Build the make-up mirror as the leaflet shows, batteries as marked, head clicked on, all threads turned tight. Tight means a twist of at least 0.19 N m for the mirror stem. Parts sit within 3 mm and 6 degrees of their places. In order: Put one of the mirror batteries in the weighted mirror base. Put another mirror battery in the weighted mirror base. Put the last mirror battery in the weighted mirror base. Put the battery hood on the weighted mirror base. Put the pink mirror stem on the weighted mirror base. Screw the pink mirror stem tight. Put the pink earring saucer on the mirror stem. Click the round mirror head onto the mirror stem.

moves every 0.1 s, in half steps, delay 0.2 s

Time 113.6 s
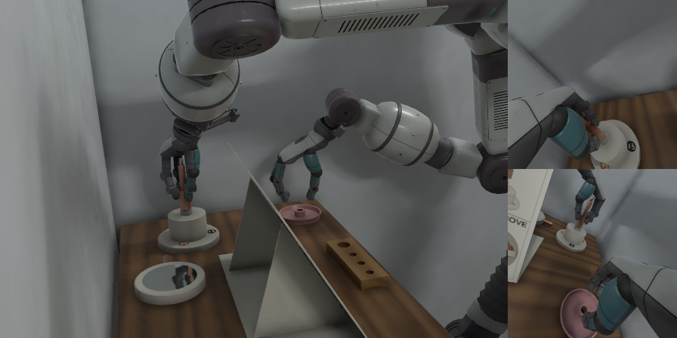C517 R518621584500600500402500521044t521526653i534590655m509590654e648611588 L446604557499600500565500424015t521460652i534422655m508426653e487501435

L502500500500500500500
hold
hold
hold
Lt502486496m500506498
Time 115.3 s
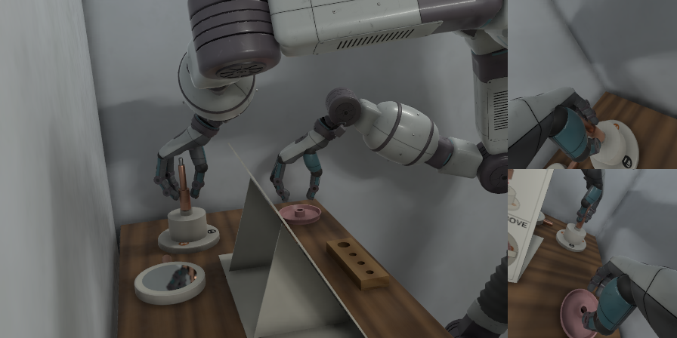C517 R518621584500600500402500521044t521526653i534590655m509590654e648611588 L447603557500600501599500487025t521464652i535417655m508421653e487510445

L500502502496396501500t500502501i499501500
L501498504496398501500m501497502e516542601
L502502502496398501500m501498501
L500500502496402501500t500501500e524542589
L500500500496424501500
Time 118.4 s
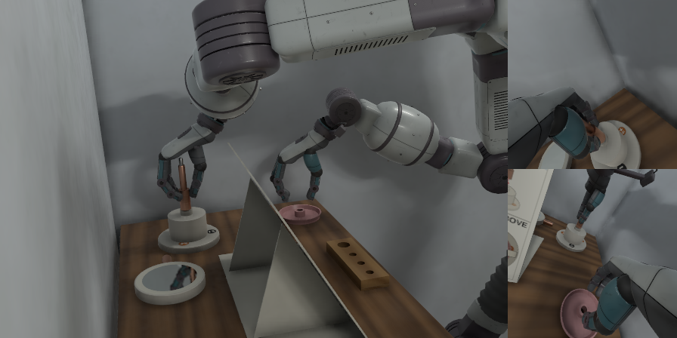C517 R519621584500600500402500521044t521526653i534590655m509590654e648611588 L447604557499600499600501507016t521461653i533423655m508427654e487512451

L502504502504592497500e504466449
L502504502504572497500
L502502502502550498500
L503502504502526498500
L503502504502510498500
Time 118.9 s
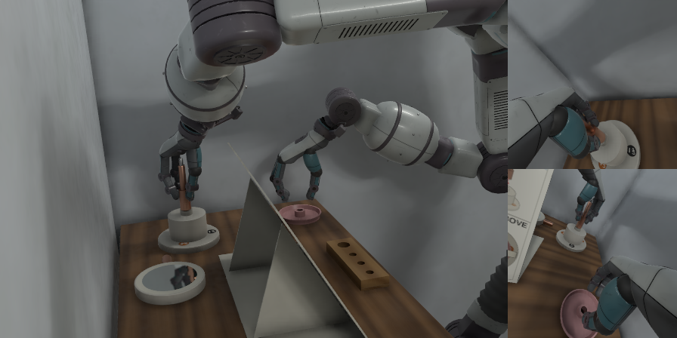C517 R518621584500600500402500521044t521526653i534590655m509590654e648611587 L446604557499600499573500432016t521460653i534423655m508426654e487503436

hold
hold
L500500500500500500500
hold
hold
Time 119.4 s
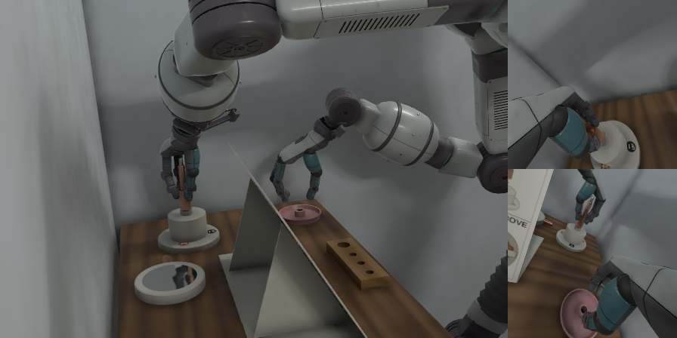C517 R518621584500600500402500521044t521526653i534590655m509590654e648611587 L446604557499600500564501423016t521461653i534423655m508426654e487501435

hold
L500500500500500500500
hold
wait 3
L502502502500494498500t501490497i499506498m500504498
L503502504499490496500t500499500i500501500m500501500
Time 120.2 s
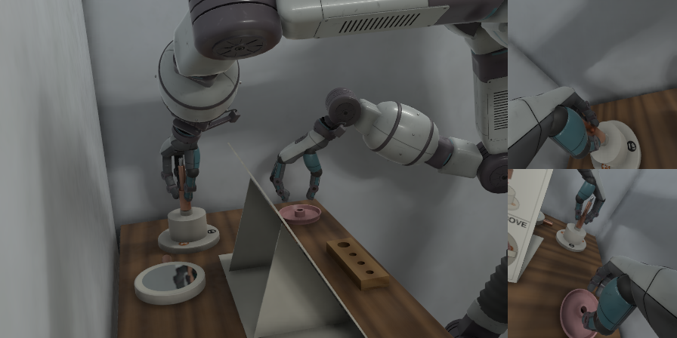C517 R518621584500600500402500521044t521526653i534590655m509590654e648611587 L446604557498600500562501422016t521460653i534423655m508426654e488501435

L503502504499488496500t500501500i500499500m500499500
L502502502500482498500
L502502502500466498500t501500500i500499500m500499500
L502500502500446500500t501501500i500499500m500499500e500528514
L502500502500424500500t501505500i500495500m500496500e497530533
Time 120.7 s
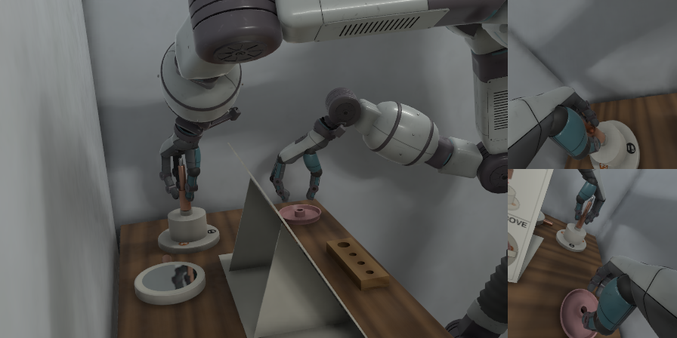C517 R518621584500600500402500521044t521526653i534590655m509590654e648611587 L447604557500600500571500429019t520462653i534421655m508424654e488503435

L502500502500406500500i500495500m500494500
L500502500498398500500t500503500i500497500m501494500e496534576
L498496502496396503500
L498496502496398503500i500501500m501500500e503530599
L500502502496398501500
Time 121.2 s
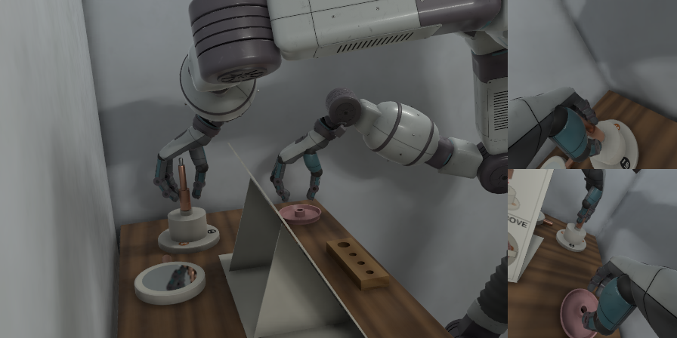C517 R519621584500600500402500521044t521526653i534590655m509590654e648611588 L447604557501600501600499496030t521467653i534416655m509417655e487511444

L498500502496396501500e512540601
L502502502496396501500
L500498502496398503500e521542594
L500498502496402501500
L502500502496424501500
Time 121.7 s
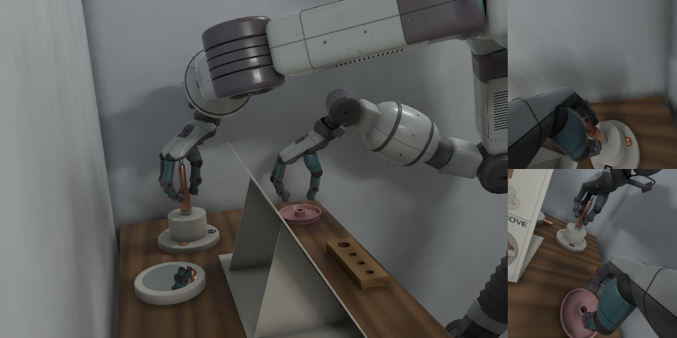C517 R519621584500600500402500521044t521526653i534590655m509590654e648611587 L447604557500600502564499577029t521467653i534417655m509417654e489521467

L504502499496450501500
L502500498498472500500
L500498498498486500500
hold
hold
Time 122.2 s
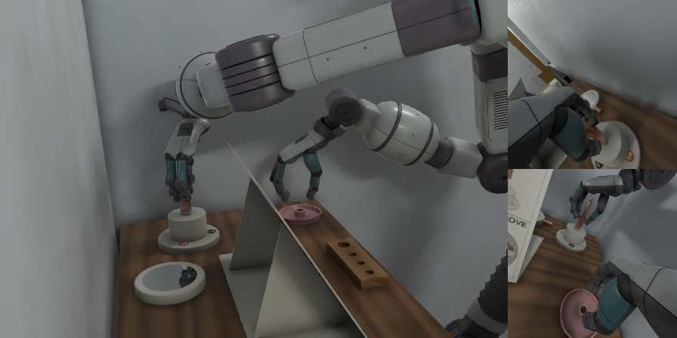C517 R518621584500600500402500521044t521526653i534590655m509590654e648611588 L447604557500600500519500598029t521467653i534417655m509417654e494529481

hold
Lt500496500i500505500m500503500
Lt500495500i500506500m500505500
L500500500500502500500t500495500i500507500m500505500
Lt500498500i500507500m500505500
L500502500500504500500t500501500i500502499m500505500e497492496
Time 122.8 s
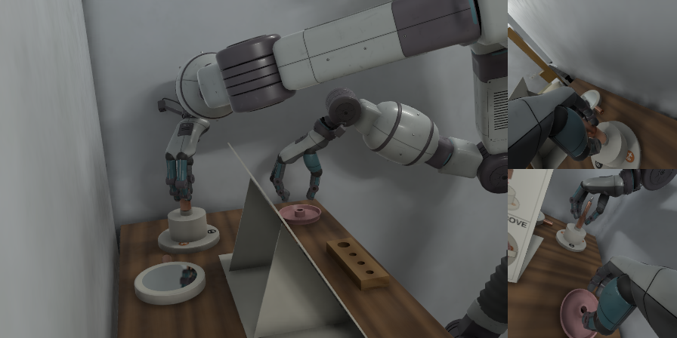C517 R519621584500600500402500521044t521526653i534590655m509590654e648611588 L447604557500600500518500598025t521465653i534420655m509419654e494529482

L500502500500506500500m500505500
L500502500500510500500i499500499m500505500
L500502500500516500500t501495499i499504499m500501499
L500502500502532500500t501488497i499508498m499503498
L500504500502552500500t502482495i499510497m499505497
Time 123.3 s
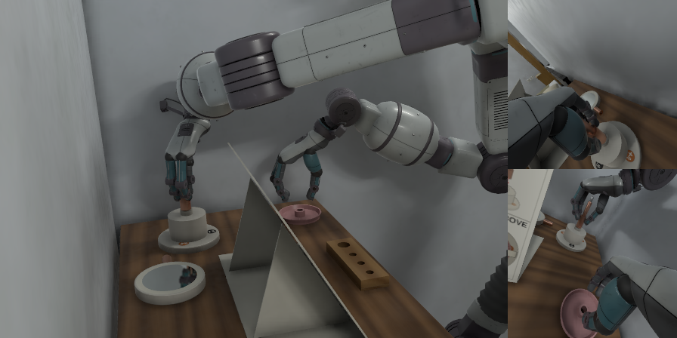C517 R519621584500600500402500521044t521526653i534590655m509590654e648611587 L447604557499600500523500597020t521465654i534423655m509427655e493528481

L500504500502574500500t501486497e481466442
L500502500500590498500t501485496
L500502500500598498500t502484495i498511497m500506497e481454416
L500504500502600500500t502482495m500507497
L500504500504600499500e489460403
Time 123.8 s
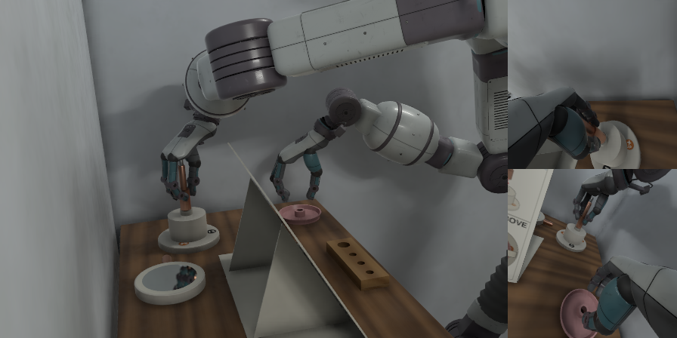C517 R519621584500600500402500521044t521526653i534590655m509590654e648611587 L447604557500600500569501572016t521461653i535424655m508427654e490521469

L500502500504600497500t502483495i497512496
L500504500502600498500e498466409
L500504500502598498500
L500502500504596497500e503470431
L500504500503592495500
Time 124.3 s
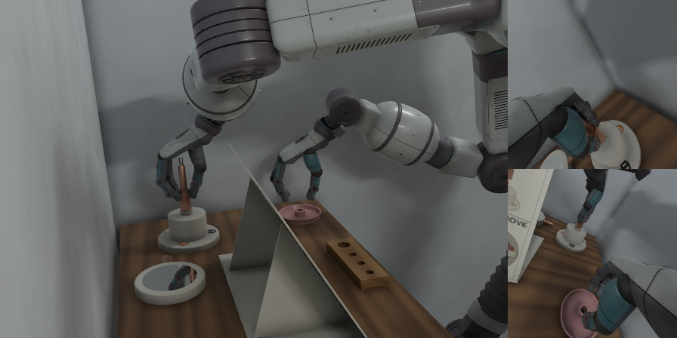C517 R519621584500600500402500521044t521526653i534590655m509590654e649611587 L447604557499600499599501489015t521461653i534424655m509427654e487511446

L502504502504572497500e502466471
L502502502504550497500
L502502502502526498500
hold
hold
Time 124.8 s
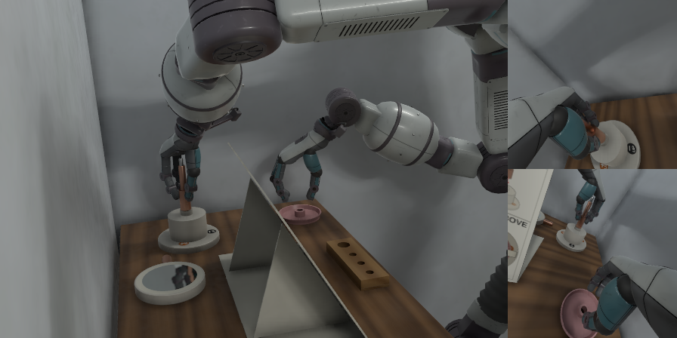C517 R518621584500600500402500521044t521526653i534590655m509590654e648611587 L446604557499600500567501426015t520461653i534423655m509427654e487502435

L500500500500500500500
hold
hold
hold
L500500500500500500500
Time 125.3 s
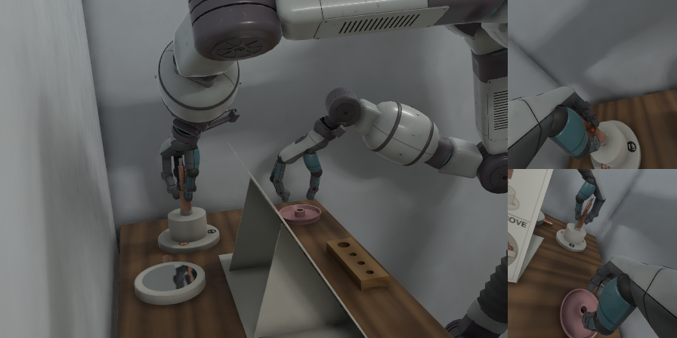C517 R518621584500600500402500521044t521526653i534590655m509590654e648611587 L446604557499600500563501423015t521461653i534423655m509427654e487501435

hold
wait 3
L502502500500496498500t501491497i499507498m500504498
L502502502499492496500t500499500i500501500m500501500
L502502502499488496500t500501500i500499500m500499500
L502502502500482498500
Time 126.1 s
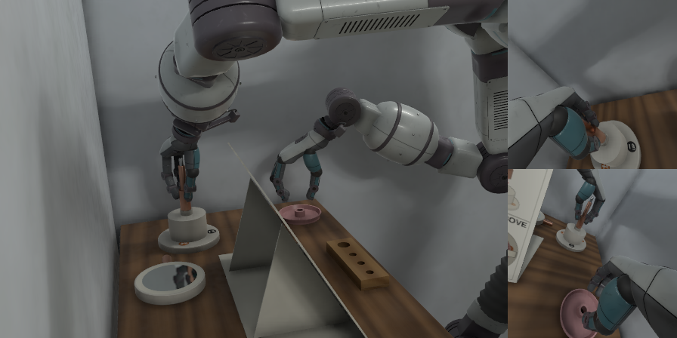C517 R518621584500600500402500521044t521526653i534590655m509590654e648611588 L446604557499600500564501423016t520461653i534423655m509426654e488501435

L504502501500466500500t501501500i500499500m500499500
L502500502500446500500i500499500m500499500e500526514
L502500502500424498500t501504500i499496500m500497500
L500500502500406500500i499495499m500494499e497532557
L500502502498398500500m500493499
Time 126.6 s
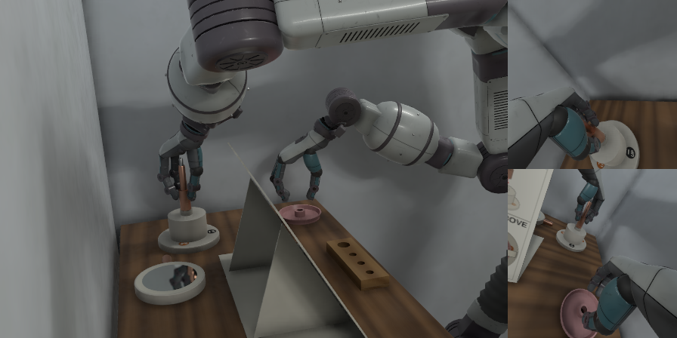C517 R519621584500600500402500521044t521526653i534590655m509590654e648611587 L447604557500600500580500440021t521463653i534421655m509423655e488506436

L499496504498398502500i500499500e498530589
L500500502496398501500m500499500
L500500502496396501500m500501501e506536602
L500500502496396501500
L500498502496398501500e518540600
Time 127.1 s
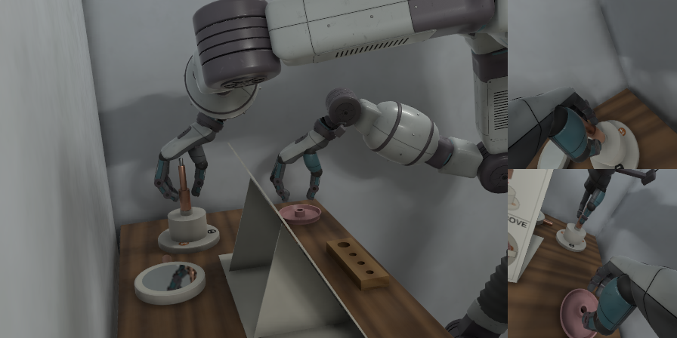C517 R519621584500600500402500521044t521526653i534590655m509590654e648611587 L447604557501600502595499532030t521466653i533417655m509416654e487515453

L500500502496398501500
L500500502496402501500
L502504500496424501500e521534570
L500500500496448501500
L500496500498472500500
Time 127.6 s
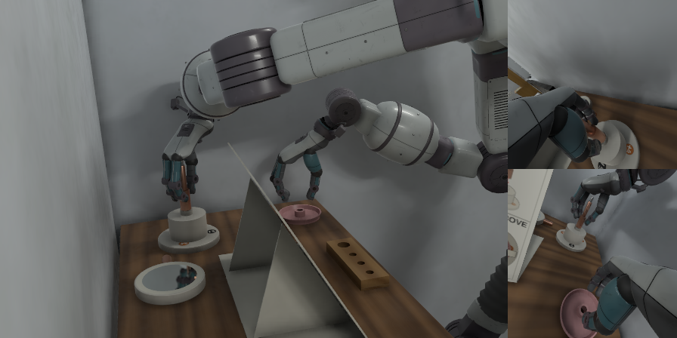C517 R519621584500600500402500521044t521526653i534590655m509590654e648611587 L447604558500600501536499593029t521467653i533417655m509417655e492526476

L502502500498486500500
hold
L500500500
hold
hold
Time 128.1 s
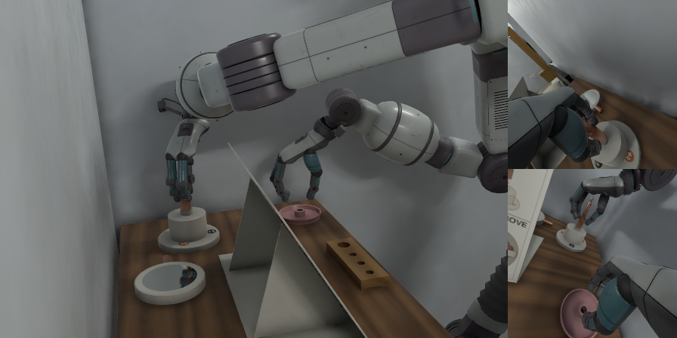C517 R519621584500600500402500521044t521526653i534590655m509590654e648611587 L447604558500600500517500598029t521467653i533417655m509417655e494529483

Lt500499500i500503500m500502500
L500500500500502500500t500496500i500506500m500505500
Li500506500m500505500
L500500500500502500500t500496501i500506500m500505500
L500502500500504500500t500496500i500501499m500505499
L500502500500506500500t500501500m500505500
L500502500500508500500m500505500
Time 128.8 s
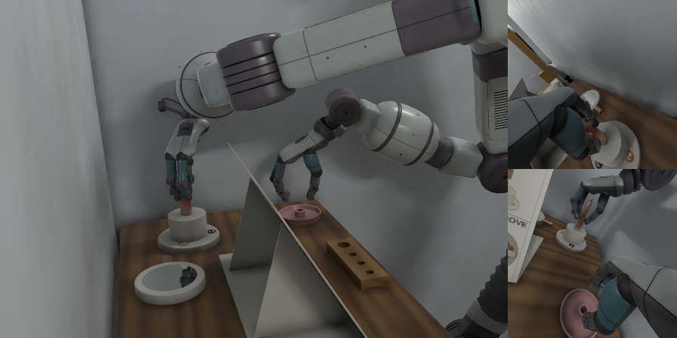C517 R519621584500600500402500521044t521526653i534590655m509590654e648611587 L447604558500600500519500598021t521463653i534422655m509422655e494528482

L500502500500516500500t500496499i500503500m500500499
L500504500500532500500t501488497i499506499m500503498
L500504500500552500500t501484496i499507498m500504497e484476460
L498504498502574500500i499507498m500505498
L498504498502592498500t502485496i499508497e477458421
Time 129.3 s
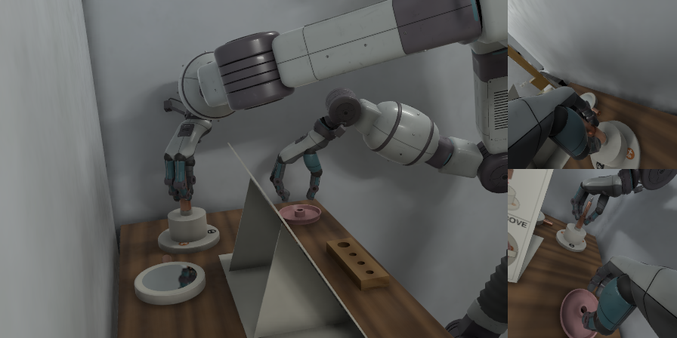C517 R519621584500600500402500521044t521526653i534590655m509590654e648611587 L447604558500600500532500595018t521462653i534422655m509426654e493527479

L498502498502598498500t502484496i499509498m500506498
L498502498502600500500t502482495i498510497m500507497e484456409
L498504498502600500500
L498504500502600498500e493462406
L498504500504600497500t503482495
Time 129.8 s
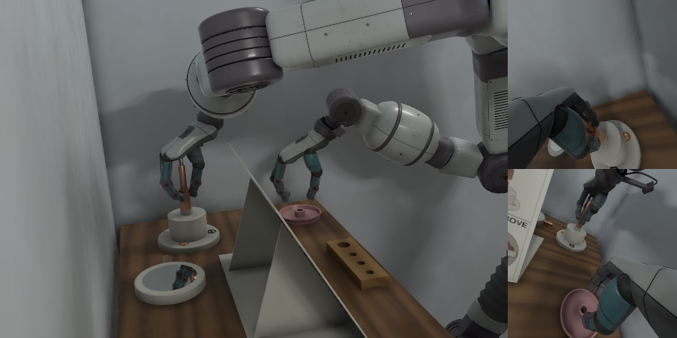C517 R519621584500600500402500521044t521526653i534590655m509590654e648611587 L447604557500600499591501542016t521461653i534423655m509426654e488517460

L500504500504600497500e501468415
L500504500504596497500
L500504502504590497500e504466449
L500504502504572497500
L500502502502550498500
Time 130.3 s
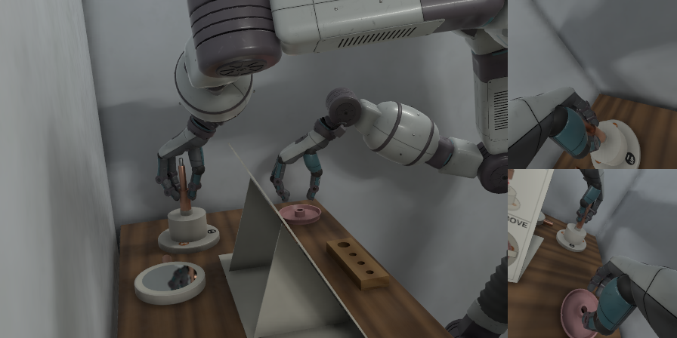C517 R519621584500600500402500521044t521526653i534590655m509590654e648611587 L447604557500600499589500455016t521460653i534422655m509426653e487508439

L500502502502528498500
hold
hold
L500500500500500500500
hold
